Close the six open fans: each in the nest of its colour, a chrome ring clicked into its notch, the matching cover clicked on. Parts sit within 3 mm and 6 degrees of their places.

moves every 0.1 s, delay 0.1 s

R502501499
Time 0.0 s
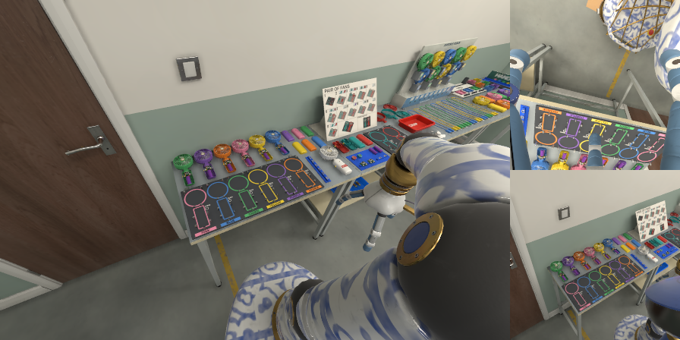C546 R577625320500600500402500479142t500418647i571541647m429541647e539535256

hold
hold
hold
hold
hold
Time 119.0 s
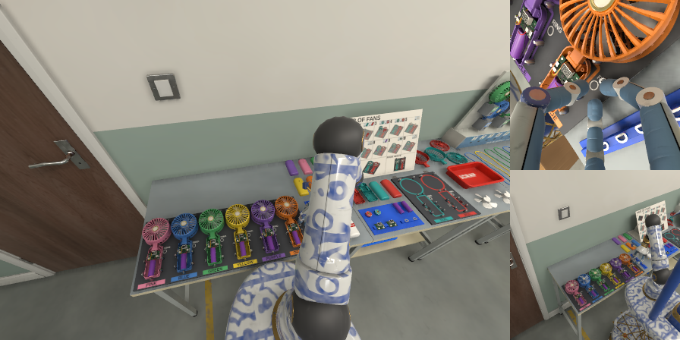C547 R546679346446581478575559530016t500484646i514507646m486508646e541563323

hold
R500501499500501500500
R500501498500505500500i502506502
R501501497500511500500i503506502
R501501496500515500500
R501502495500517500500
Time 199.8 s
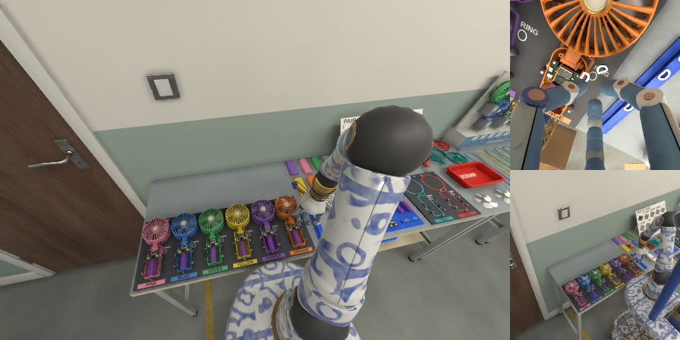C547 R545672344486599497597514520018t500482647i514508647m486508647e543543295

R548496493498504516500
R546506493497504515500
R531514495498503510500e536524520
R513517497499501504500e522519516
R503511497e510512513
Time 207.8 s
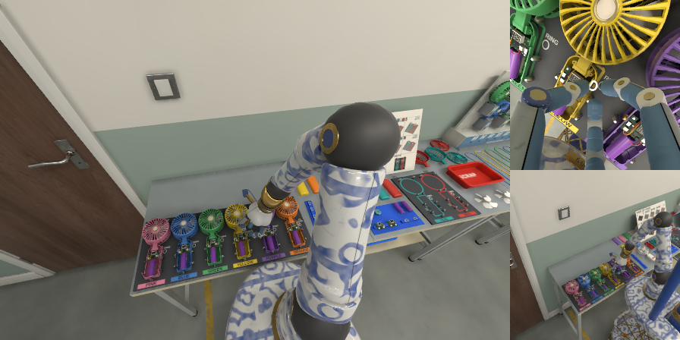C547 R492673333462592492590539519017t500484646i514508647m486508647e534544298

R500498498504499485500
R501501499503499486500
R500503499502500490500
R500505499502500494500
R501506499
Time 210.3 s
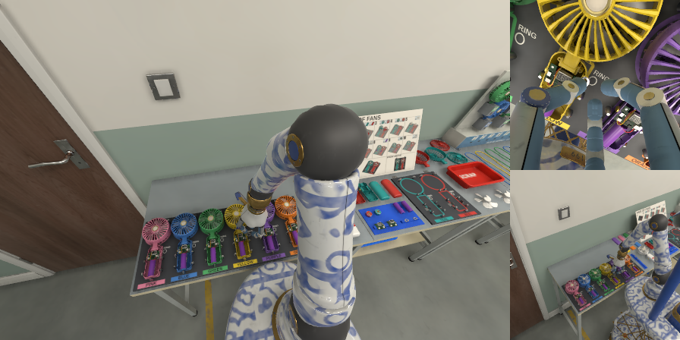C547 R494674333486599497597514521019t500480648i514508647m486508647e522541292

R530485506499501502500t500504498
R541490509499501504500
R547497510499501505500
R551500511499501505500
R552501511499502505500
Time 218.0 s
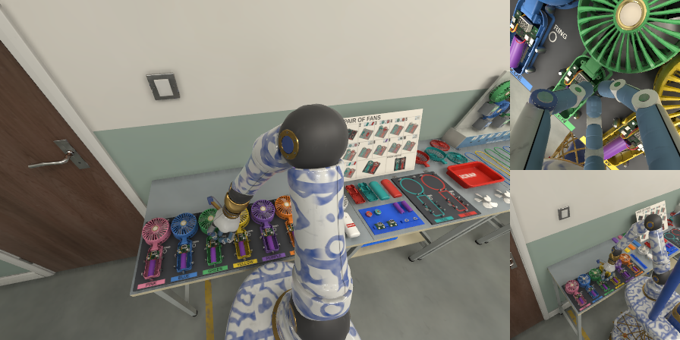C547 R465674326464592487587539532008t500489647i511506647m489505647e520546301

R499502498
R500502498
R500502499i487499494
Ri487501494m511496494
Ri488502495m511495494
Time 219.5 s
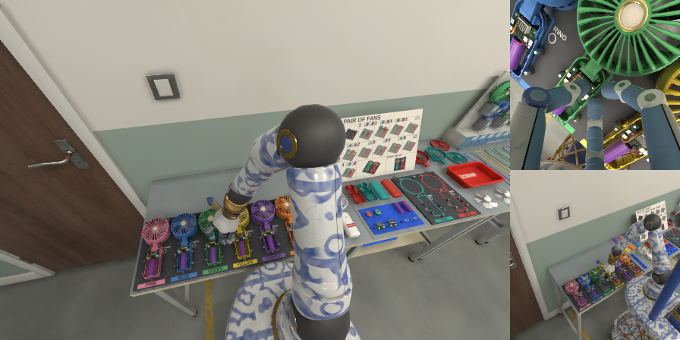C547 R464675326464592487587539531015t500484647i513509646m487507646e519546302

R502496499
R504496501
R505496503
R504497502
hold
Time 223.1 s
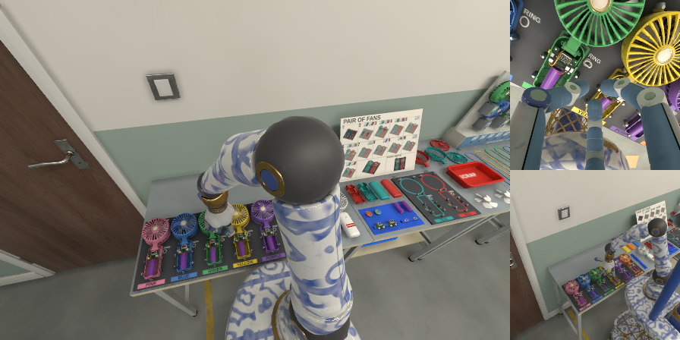C547 R470663328500600500595500530017t500484647i514508646m486508647e511540284

R489501510501486500500t500492500i507504500m493504500
R492501507500483500500t500486500i512507500m488507500
R494501505500482500500t500483500i515509500m485509500
R495501503500482500500t500482499i517510500m483510500
R495501503500481500500t500482500i517510500m483510500
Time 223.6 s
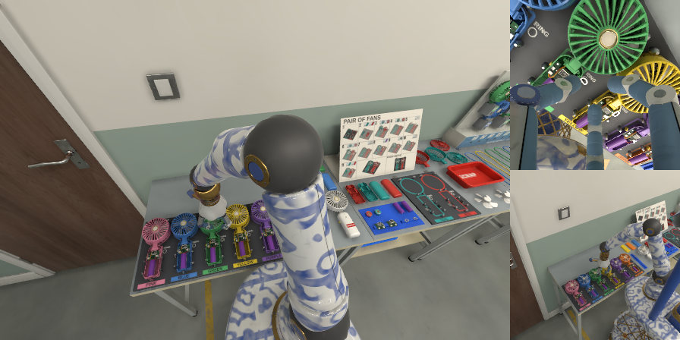C547 R464663334500600500584500554040t500471647i524514646m476514647e508543289

R496501504500482500500t500482500i517510500m483510500
R496501503500482500500t500482500i517510500m483510500
R496501503501482500500t500484500i515508500m485509500
R495501503501482500500
R496501503500482500500
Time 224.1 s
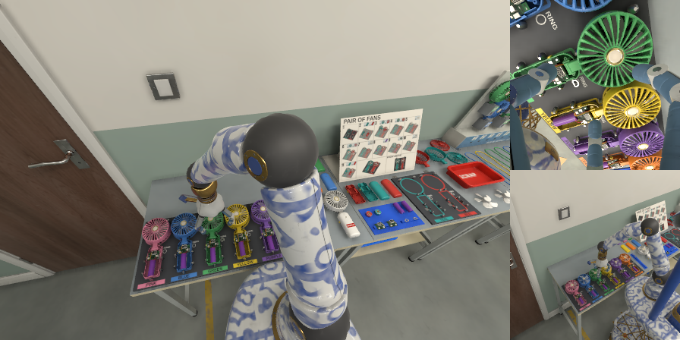C547 R461663336500600500561500579096t500444647i548528647m452528647e507544292

R496501504500481500500
R496501503500482500500i501501500
R496501503500482500500
R495501503500482500500
R495501504500482500500
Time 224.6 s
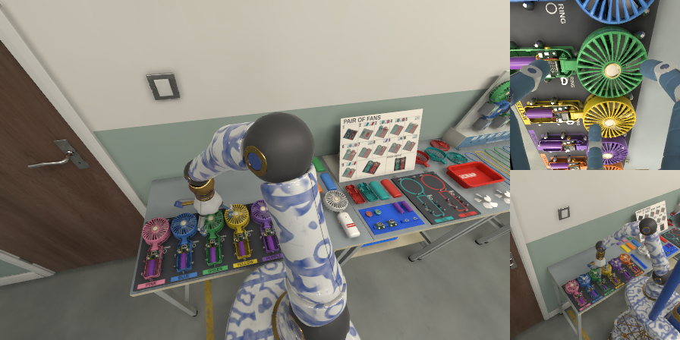C547 R459664339500600500533500594107t500439647i553530647m447531647e507546296

R496502504500482500500
R496502504500482500500
R495503503500481500500e499513521
R496505502500482500500e499513522
R497506502500485500500
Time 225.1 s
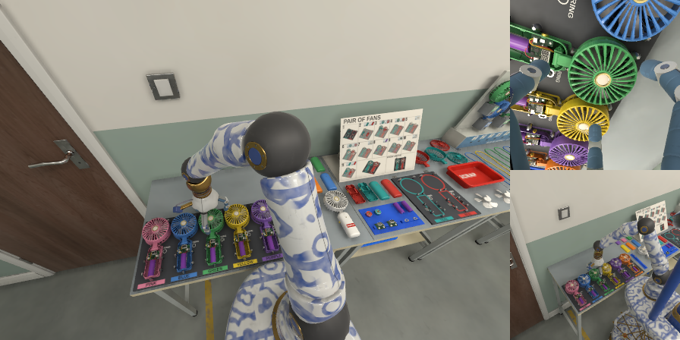C547 R456664342500600500495500600107t500439647i553531647m447531647e508548300

R499504500500491500500
hold
hold
hold
R497504501501502500500
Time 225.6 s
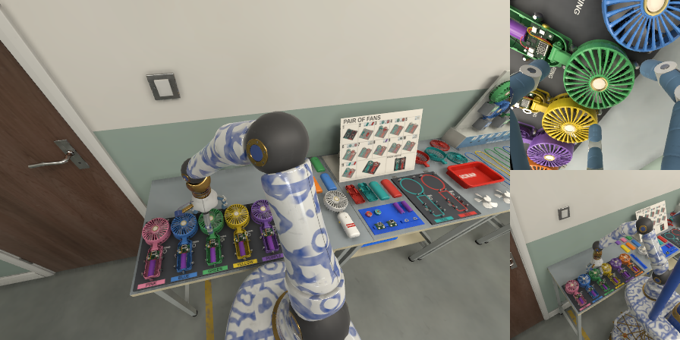C547 R455666342500600500480500598107t500439647i553531647m447531647e508550303

R495508504501503500500
R495512504500504500500
R496514503500504500500
R498513501
R500511499
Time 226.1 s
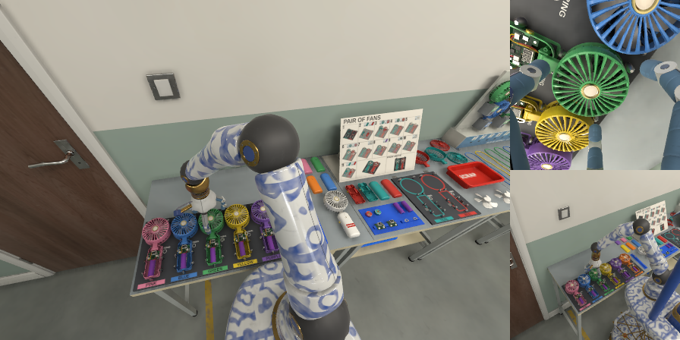C547 R453670344500600500485500599107t500439647i553531647m447531647e504553306

R501506498
hold
hold
Rt500503500i498499500m502499500
Rt500505500i496497500m504498500
hold
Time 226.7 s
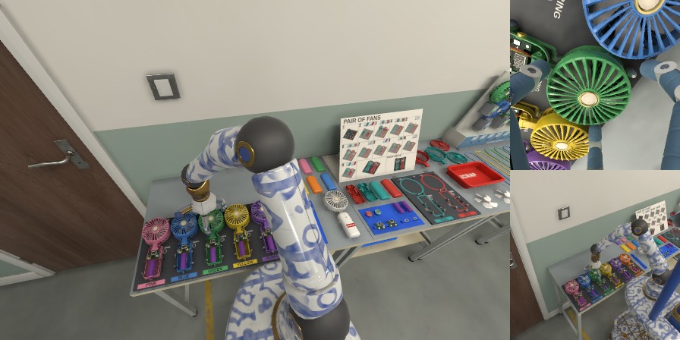C547 R453673344500600500486500599105t500440647i552530647m447531647e503554307

Ri496497500m504498500
R500501499t500502500i495498500m504497500
Rt500497500i495498500m500499500
Ri495498500m499500500
Ri496497500
Ri496497500
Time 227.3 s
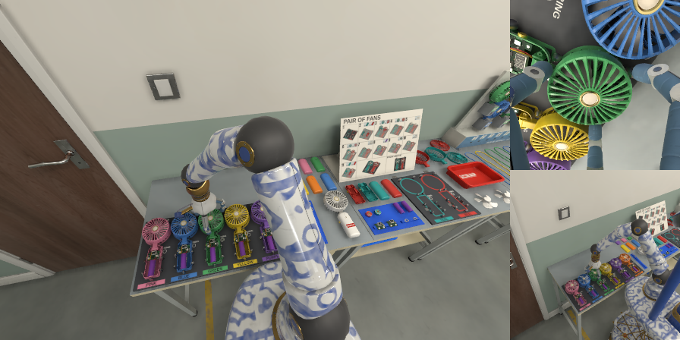C547 R453673344500600500486500599097t500440647i545526647m450529647e503554307

Ri496497500
Ri496498500
Ri496498500
Ri496498500
Ri496498500
Rt500509500i493496499m508495500
Rt500517499i485491497m517490499
Rt500522498i479487494m525486497
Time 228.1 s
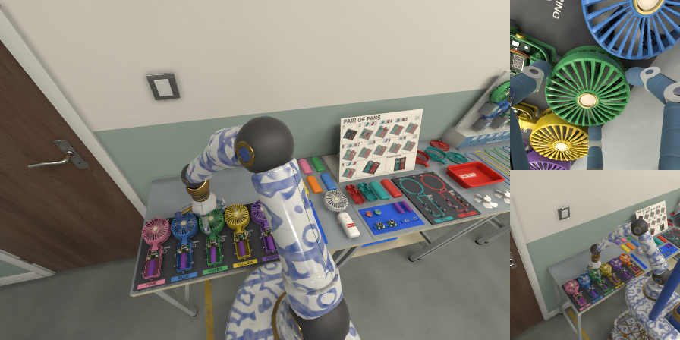C547 R453673344500600500486500599092t500441647i538523647m450529647e503554307

Rt500520498i479487494
Rm523486497
Ri479488494
Rt500518499
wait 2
R500493498
R501485499
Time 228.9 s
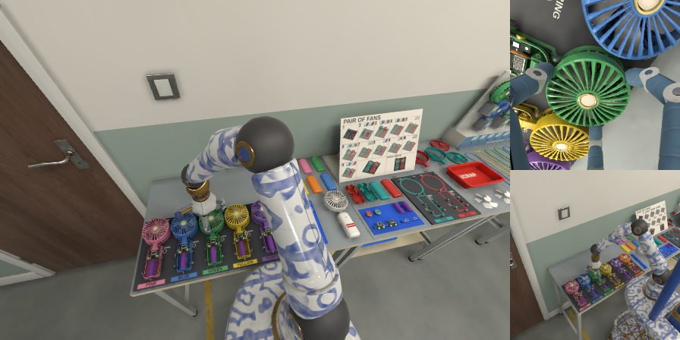C547 R453673344500600500486500599088t500444647i538522646m452529647e503554307

R501474505
R501467514
R502473529
R503484544500499500500
R503494552500498500500
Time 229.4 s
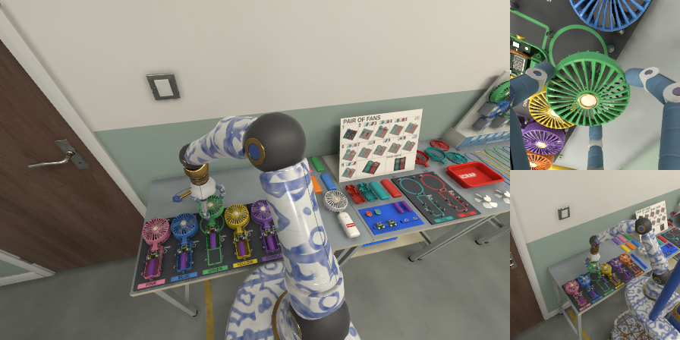C547 R453660354500600500486500599088t500444647i538522646m452529647e507551305

R503499553500497500500
R503501553
R503501553501498500500
R504501552501498499500
R504504550501498499500
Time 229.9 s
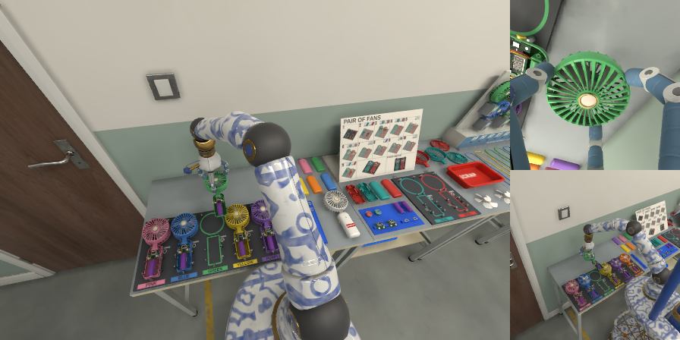C547 R454659384500600499482501598088t500444647i538522646m452529647e505565320

R503516543501498500500
R502529532501498500500i478489494m522485497
R502533517
R501530504
R501522497
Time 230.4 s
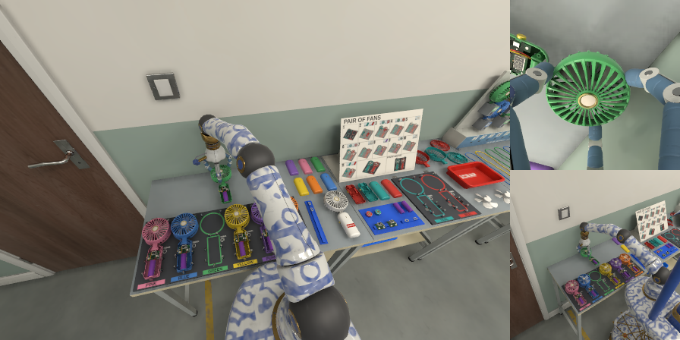C547 R455669402501600499479502598088t500444647i537523646m451529647e500588332

R501514496t500514499i484491496m517489498
R501507496t500505500i494497499m506496500
R501502496t500499500i501500500m499500500
Rt500499500i501501500m499501500
Rt500498500i502501500m499501500
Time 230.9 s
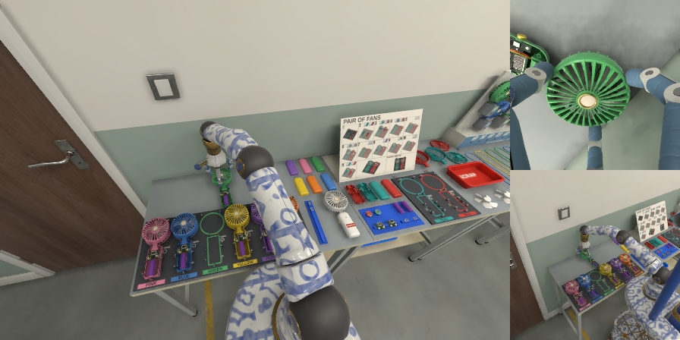C547 R455676403500600500479501598091t500442647i538523646m449529646e499591334

Rt500498500i502501500m499501500
Rt500495500i507503500m496502500
Ri511506500m496502500
Rt500499500i512506500
Rt500502500i508504500m500499500
Rm502499500
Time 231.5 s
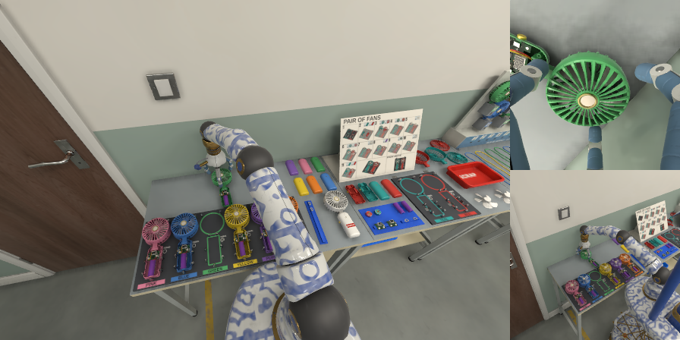C547 R455676403500600499479501598106t500438647i549529647m445532647e499591334

Rm503498500
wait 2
R502495496
R502489496
R501481496
R501476496
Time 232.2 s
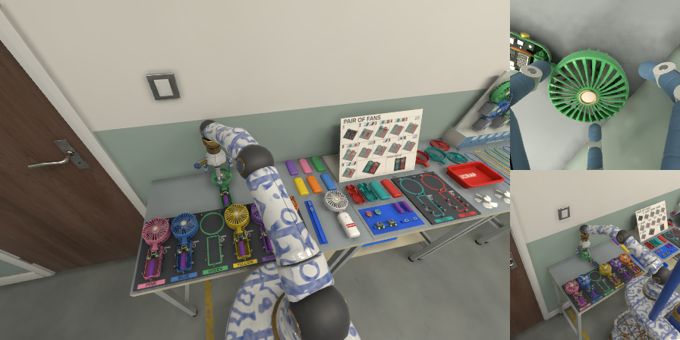C547 R455673403500600500479500598104t500440647i551530647m448530646e499589333

R501479496
R502486496
R502493496
hold
hold
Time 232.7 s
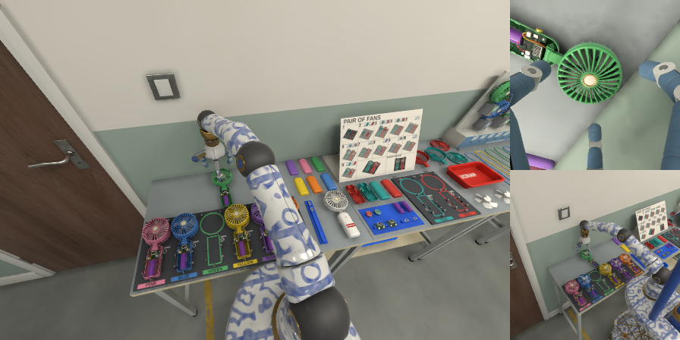C547 R455664403500600500479501598104t500440647i551530647m448530646e500586332

hold
hold
R502500490t500502500i498498500m503498500
R503500483t500508500i493495500m508496500
R504500478t500511500i490494500m511494500e506496500
R504501476t500510500i490494500m511494500
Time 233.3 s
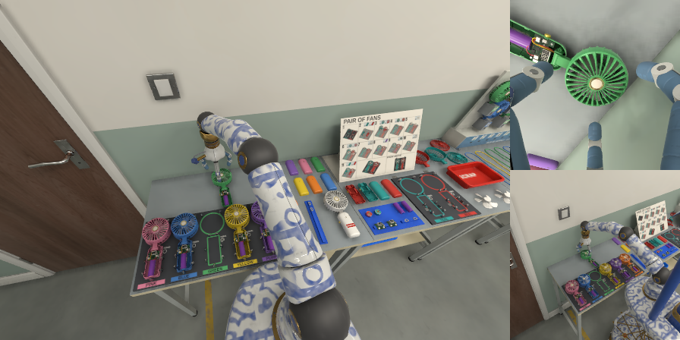C547 R456664399501600500479500598095t500444647i548528647m452528646e501582330

R505501475t500507500i490494500m510494500
R504500474500500501500t500504500i490494500m510494500
R504500474t500506500i490494500m510494500
R504500474t500510500i490494500m510494500
R504500475498500499500t500512500i489494500m510494500
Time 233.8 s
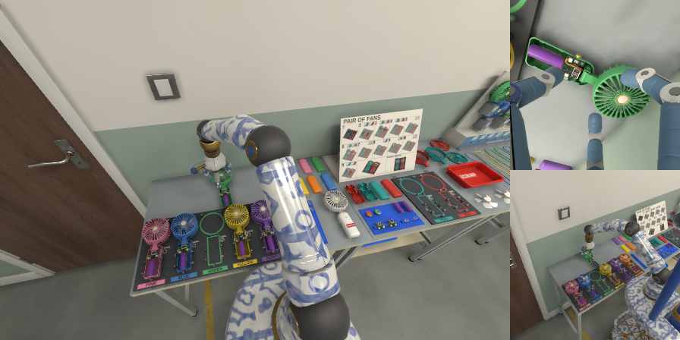C547 R457664386500600500479500598065t500455647i534519647m467519647e506569324

R504500475496500499500t500512500i489494500m510494500
R504501475495500499500t500512500i489494500m510494500
R503501475494500499500t500512500i489494500m510494500
R503500475493500499500t500512500i495497500m506496500
R503500475493500499500t500512500i495497500m505497500
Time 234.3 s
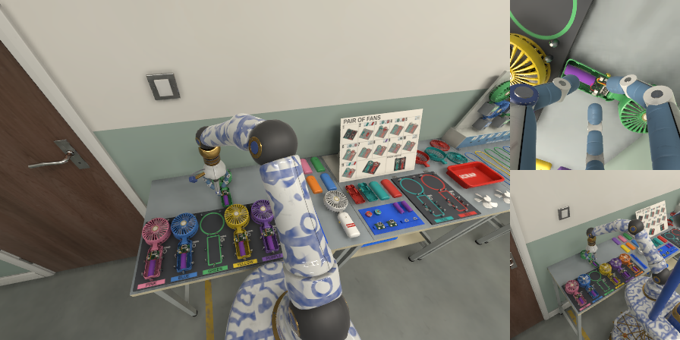C547 R459664373502600493479508597030t500474647i519511647m481511647e508563320

R503501475494500499500t500505500i497498500m504498500
R504501475493500498500t500501500i498499500m502499500
R504500475493501498500t500504498i492496497m508496497
R503501475493501499500t500502500i499499500m501500500
R503501475493500499500t500506497i493496496m507496496
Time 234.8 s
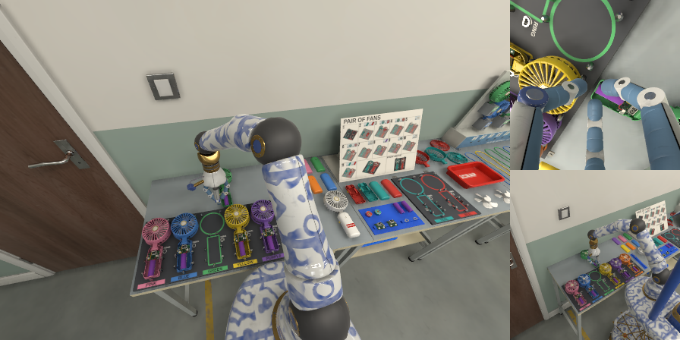C547 R461664359504598481480520596015t500483646i513508646m487507646e509561317

R503501476493500499500t500500501i502501501m498501501
R504501475493500499500
R504502475493500499500i504502502m496502502e501510510
R504503475494500498500e500510510
R503504476494500498500
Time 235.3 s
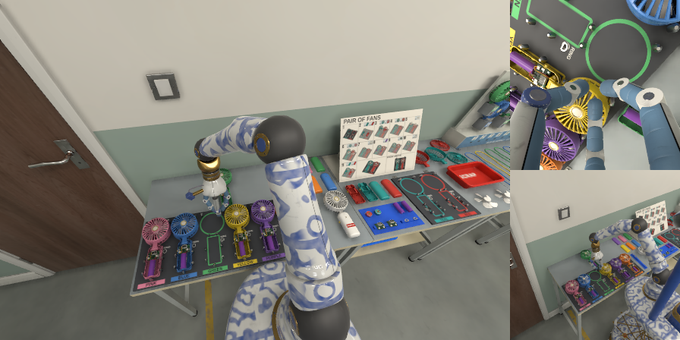C547 R463664346506595468480532593016t500484647i513508646m487508646e511559316

R503505475494500499500
R503506476495500500500
R503506479497500500500
R503506483498500500500
R502504490
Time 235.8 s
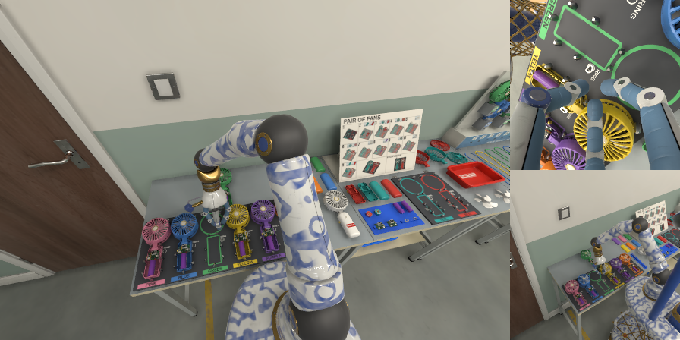C547 R465667334508592461481540590017t500484647i514508646m486508646e511558315

hold
hold
R501503495
R502506491
R503509487501499500500
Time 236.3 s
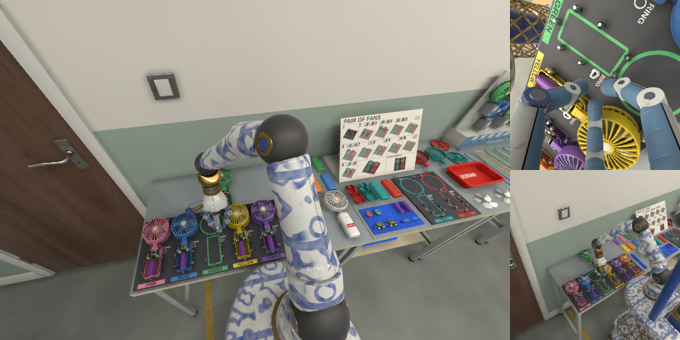C547 R465669332508591460481540589017t500484647i514508646m486508646e511558315

R503511486
R504512486501499500500
R504513488501498500500
R503512493
R502509497
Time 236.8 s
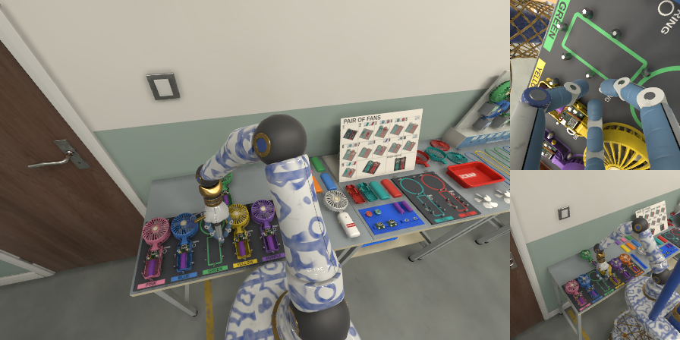C547 R467675326509592462479539590017t500484647i514508647m486508646e510557314

R501505498
hold
R500501499
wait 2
R501501499500502500500
R501503499500503500500
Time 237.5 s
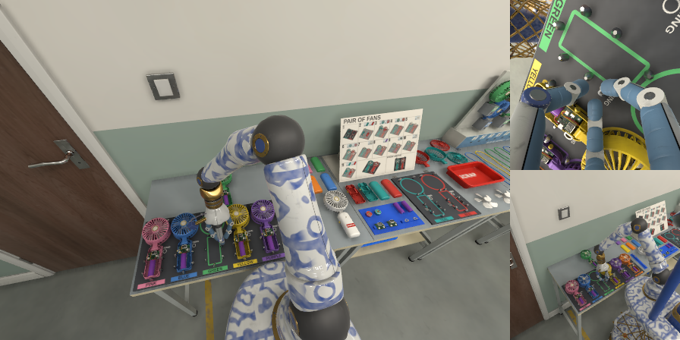C547 R467677326509592462479539590017t500484647i514508647m486508646e510558315

R501504500500504500500
R500503500500504500500
R501502499
R501502498
hold
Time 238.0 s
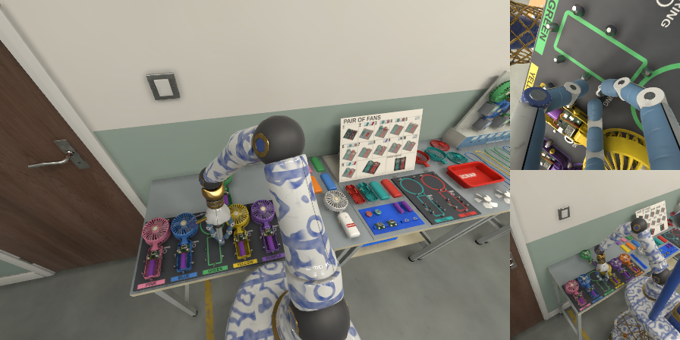C547 R467678326507592461484539591017t500484647i514508647m486508646e510559316

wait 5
Rt500499500
R500499499
R500497499
R497497498498499500500
R493499498493497499500
R491501499492497499500t500501500
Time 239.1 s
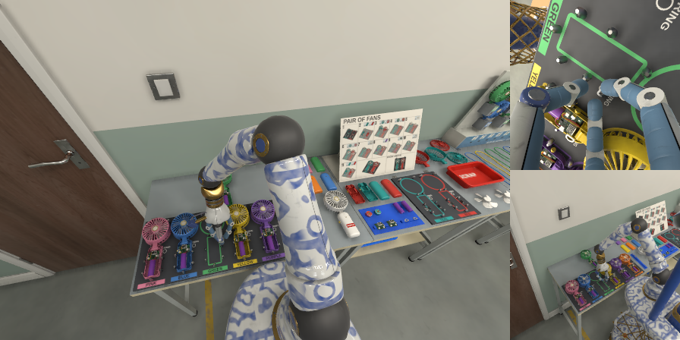C547 R467677326507592460484540590017t500483647i514508646m486508646e510559316

R495503499495498499500
R500503499
R501503499
R500503499
hold
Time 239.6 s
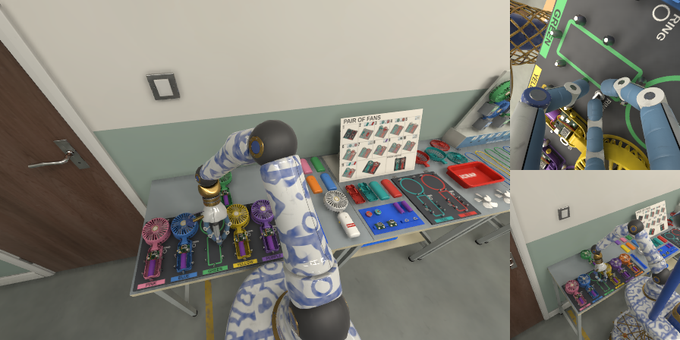C547 R465678326510588453481548586016t500484647i514508647m486508646e508564320

R500502498
hold
R498501498m499502501
R497501497
R496501496m499503501
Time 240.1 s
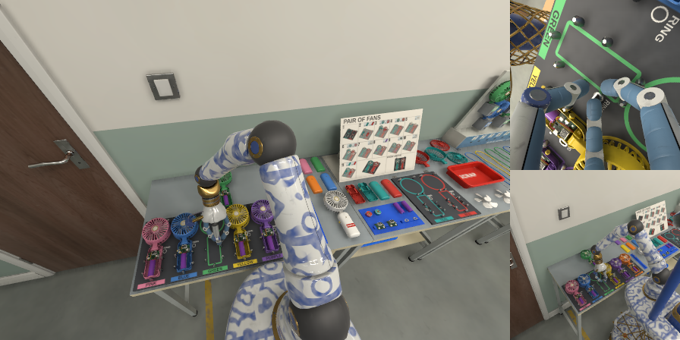C547 R464678326510588454482548586016t500484647i514508647m486507646e508564320

R496501496m499503502
R495501497
R495501497m498504502
R496501496
R496502496
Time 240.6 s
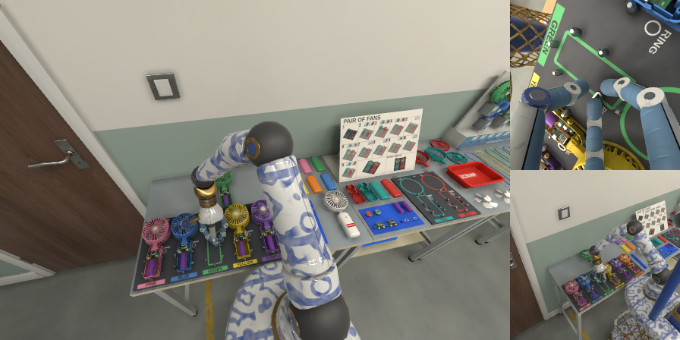C547 R461678325510588454481548586016t500484647i514508647m487507646e506564320

R495502497m497504502
R495502497m497505502
R497500496
R499497497
R501496500501501501500m497505502
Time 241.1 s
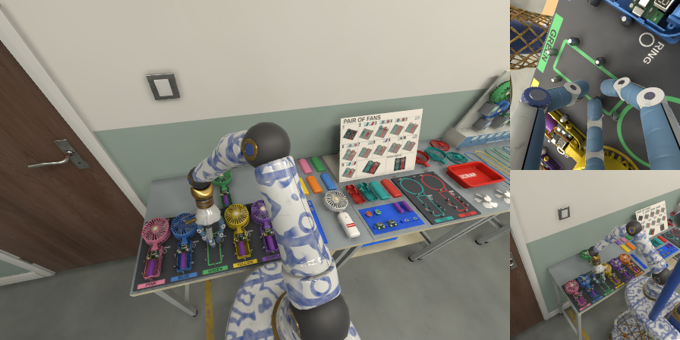C547 R459677323510588454482548586017t500484647i514508647m485509647e505564320

R505498504502502501500m499502500
R508499507504504501500m501498499
R510498509505506501500m502497499
R510498509505506501500m502497499
R509499509505504501500m501498499
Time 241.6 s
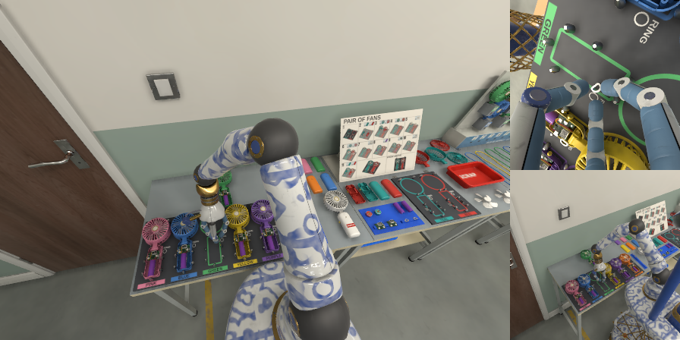C547 R462676327506591458487542590018t500484647i514508647m485510647e508561318

R506500505503503500500
hold
hold
R500500499
hold
R500500498500501500500
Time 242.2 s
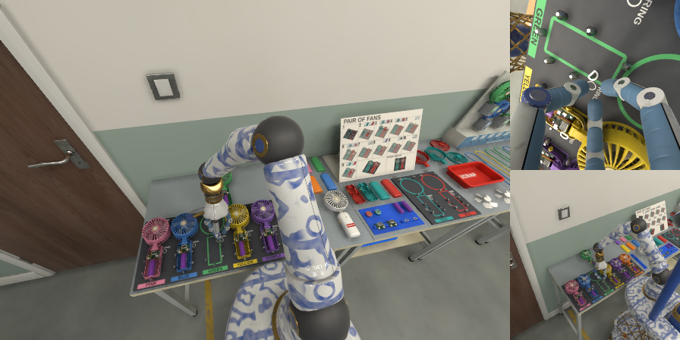C547 R464676330504592461490539592017t500484647i514508647m486508646e510559316

R499501495500503500500
R499501493500505500500
R499501493500506500500
R500501493500506500500
R499501494500507501500
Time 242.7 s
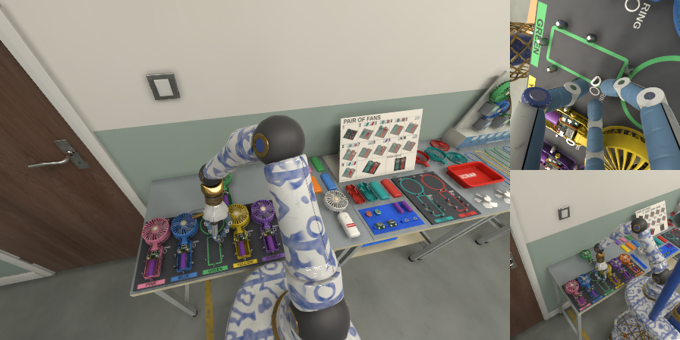C547 R464676328502592461497539592017t500484647i514508647m486508646e510558315

R499500494500507501500
R499500493500507500500
R498501493501507500500
R499503493500506500500
R500504495500505500500
